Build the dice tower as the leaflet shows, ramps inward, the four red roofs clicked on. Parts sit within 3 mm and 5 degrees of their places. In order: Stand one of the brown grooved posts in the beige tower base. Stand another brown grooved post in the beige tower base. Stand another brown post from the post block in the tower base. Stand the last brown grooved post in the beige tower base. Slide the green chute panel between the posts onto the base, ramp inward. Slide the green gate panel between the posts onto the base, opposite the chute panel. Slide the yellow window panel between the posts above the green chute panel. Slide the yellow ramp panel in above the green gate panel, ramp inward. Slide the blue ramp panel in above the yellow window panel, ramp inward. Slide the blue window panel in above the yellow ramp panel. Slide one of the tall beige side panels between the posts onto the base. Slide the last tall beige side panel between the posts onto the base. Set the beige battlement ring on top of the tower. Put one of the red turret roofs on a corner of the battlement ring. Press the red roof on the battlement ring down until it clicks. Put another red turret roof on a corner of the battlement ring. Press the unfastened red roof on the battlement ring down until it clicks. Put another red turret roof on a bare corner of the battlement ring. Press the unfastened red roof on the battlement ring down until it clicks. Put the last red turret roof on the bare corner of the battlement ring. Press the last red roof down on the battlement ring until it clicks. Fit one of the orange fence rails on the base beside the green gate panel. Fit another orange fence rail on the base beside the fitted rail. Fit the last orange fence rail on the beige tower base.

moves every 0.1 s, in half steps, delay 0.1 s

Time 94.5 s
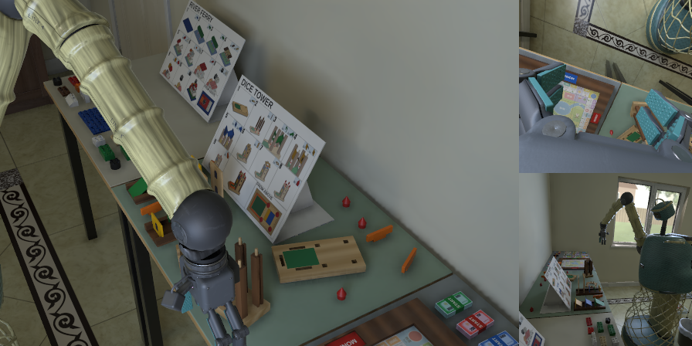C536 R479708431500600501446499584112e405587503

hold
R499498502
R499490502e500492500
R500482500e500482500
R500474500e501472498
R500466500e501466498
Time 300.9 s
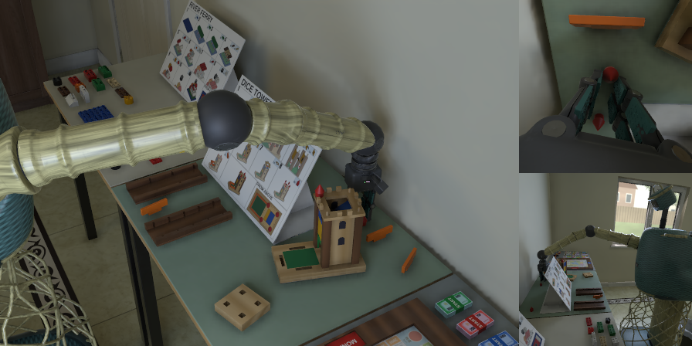C536 R563774591500600501403500475021e480662522

R498382493500520500500e485428479
R493382485499538502500e480420480
R491386476499552502500e478420476
R487396468500558500500e475422469
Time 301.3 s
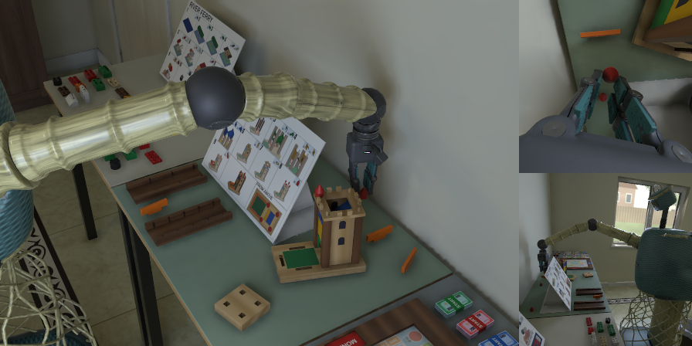C536 R562749590501600501400501490021e477646517

R482410454500558500500
R478416442500558503500
R476436435500552503500
R475466437499542502500
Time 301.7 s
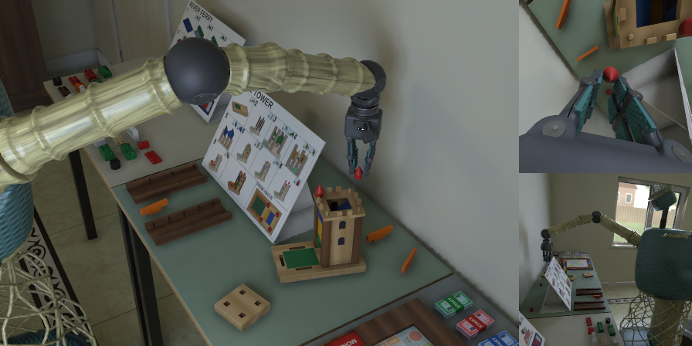C536 R558728580501600501406500534021e470629508

R480498450499532502500
R490524473499520502500
R496530489499510502500
R500516497
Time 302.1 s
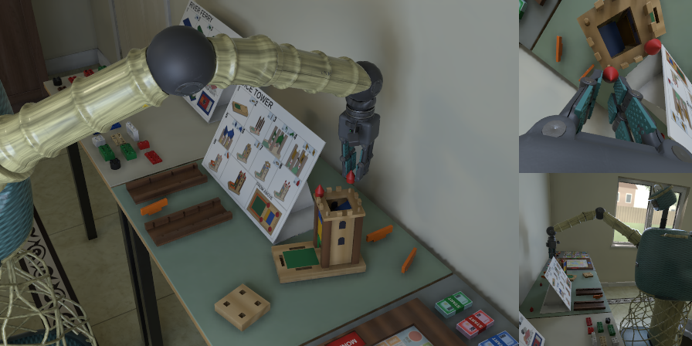C536 R554726569500600501417499556021e467622501

hold
hold
hold
R499504502
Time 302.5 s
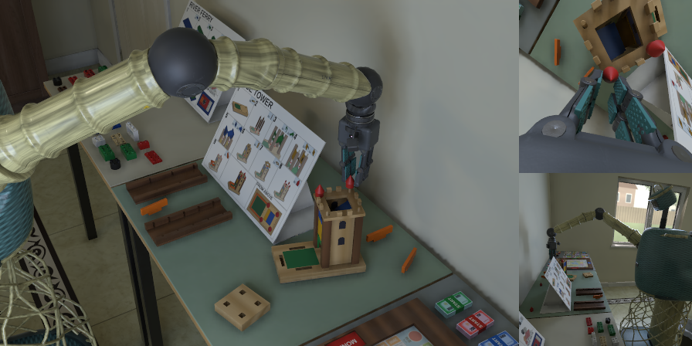C536 R554728569500600501418499557021e467622501

R499508502501500498500
R500510500
R500508500e505508496
R499508502e505508496
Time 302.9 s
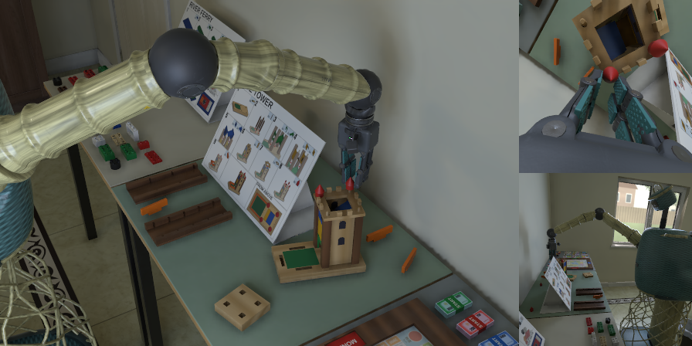C536 R554730569500600501418500557021e467623501

R499510502
R499508502
R499508502
R500506500
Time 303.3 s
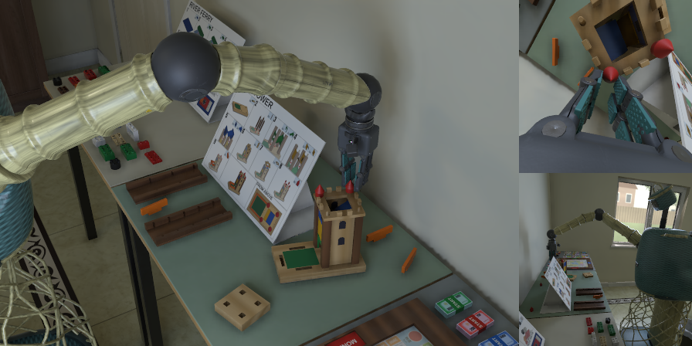C536 R554732569500600501418500557021e468624501

hold
hold
R500500500
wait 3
R499500502500500500510
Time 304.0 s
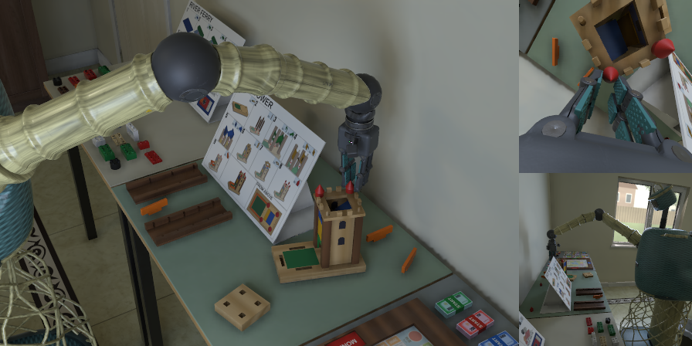C536 R554732569500600501418500557021e468624501

hold
hold
hold
R500498500
R500488500
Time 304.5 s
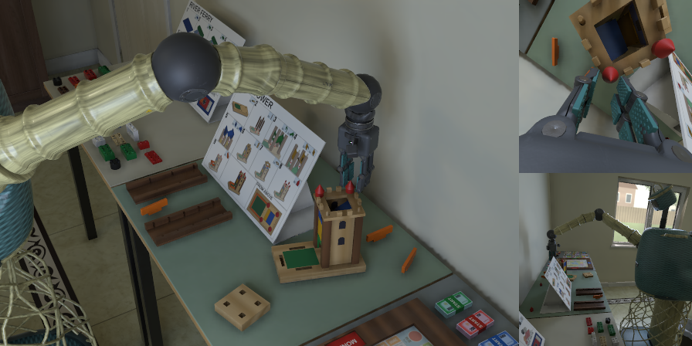C536 R554733569500600501418500557031e468624501

R498474499
R488472486
R476478472
R481488476
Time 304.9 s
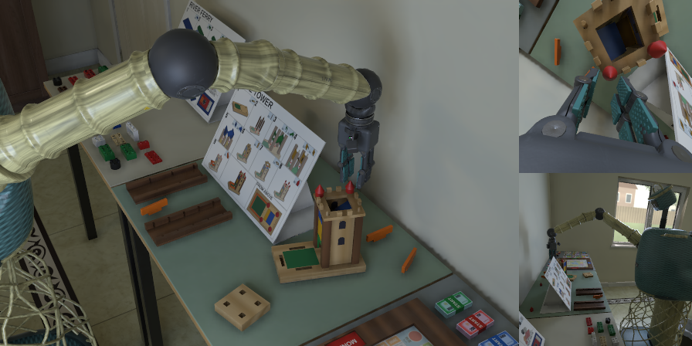C536 R553729568500600501418500557031e467622499

R493496490
hold
hold
hold
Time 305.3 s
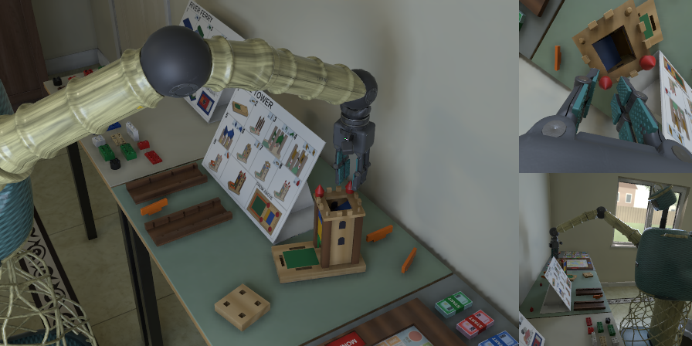C536 R551727565500600501418500557031e465619496

hold
R500498500500500500469
hold
hold
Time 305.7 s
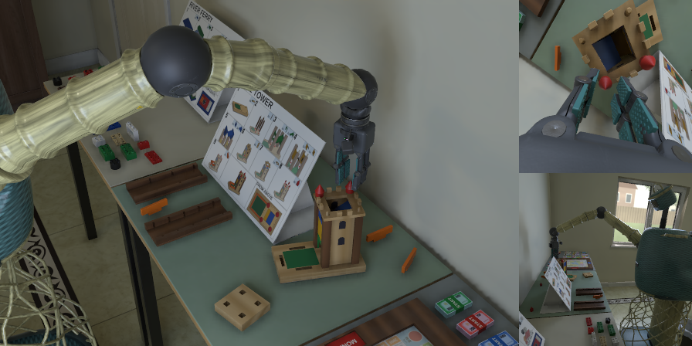C536 R551727564500600501418500557029e465619496

R499500502
R499504502
R499514502
R500524500
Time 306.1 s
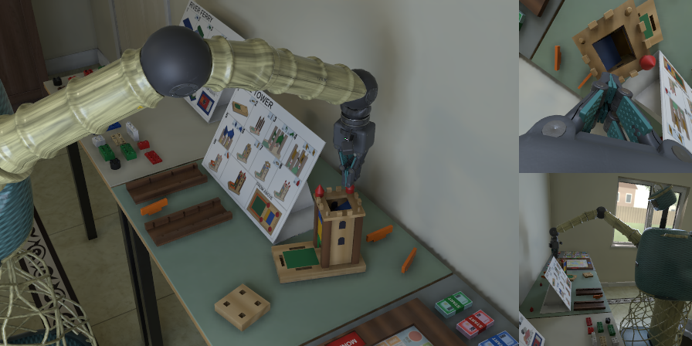C536 R551727565500600501418500557000e465619496

R500528500
R498532499
hold
R500524497
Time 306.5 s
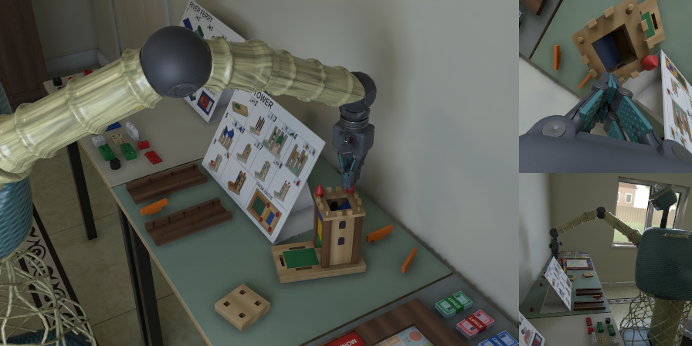C536 R551729565501600501418500557000e466620497

R500502497
R498488499e499498494
R500486500
hold
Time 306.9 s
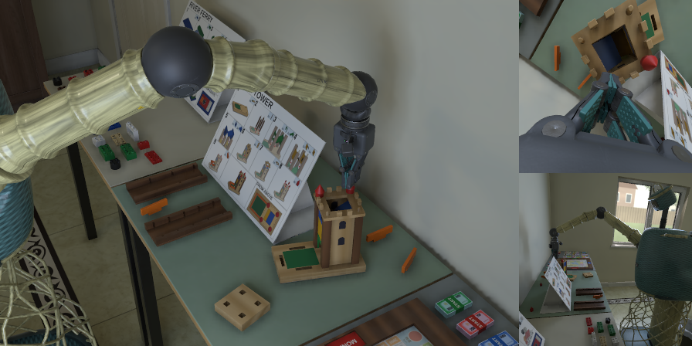C536 R551728565500600501418499557000e465620496

hold
hold
hold
hold
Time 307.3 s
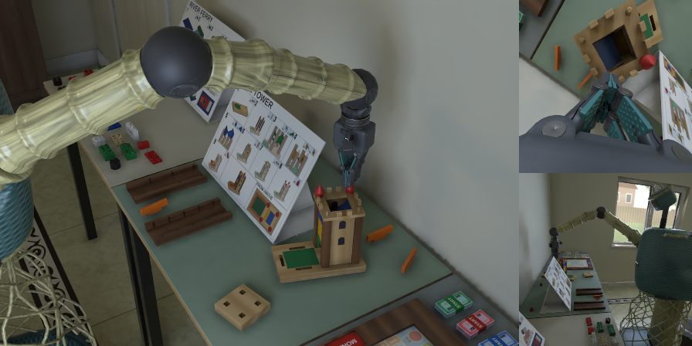C536 R551727565500600501418500557000e465619496

R499492502e500492503
R499478502e500480503
R499462502e499466502
R497450500e497458500
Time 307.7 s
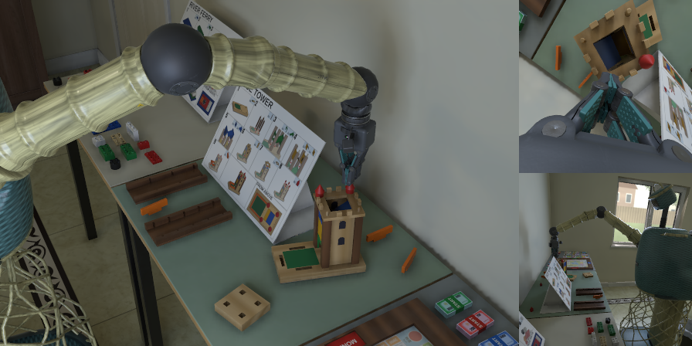C536 R551726565500600501418499557000e465617496

R497452500e498458499
R499460502e502462501
R500462500e502462501
R500462500e502462501
